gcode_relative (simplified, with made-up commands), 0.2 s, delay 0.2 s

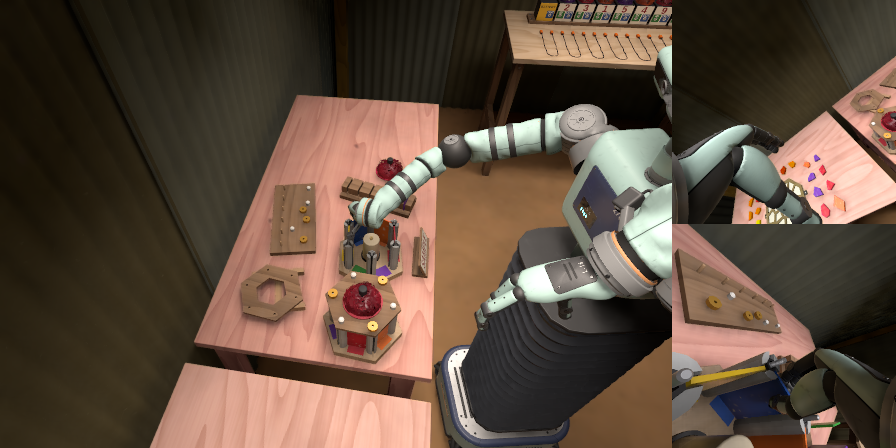R 564 -297 983, -19 -20 -96, 43 -90 10, 2, tips 12 32 104, 20 46 106, 5 47 105. L 421 344 1529, 0 0 -100, -100 0 0, 81, tips 13 10 103, 18 -89 104, 3 -90 105. Base. Camera 639 583 1987, 0 -66 -76, -100 4 -3

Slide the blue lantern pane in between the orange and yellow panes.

T1 G91 G1 X0.0 Y0.0 Z0.0 A0.0 B0.0 C0.0 S13.0
T1 M100 (thumb) 0.4 -4.5 0.0
T1 M100 (index) -0.1 4.9 0.0
T1 M100 (middle) 0.0 4.5 0.0
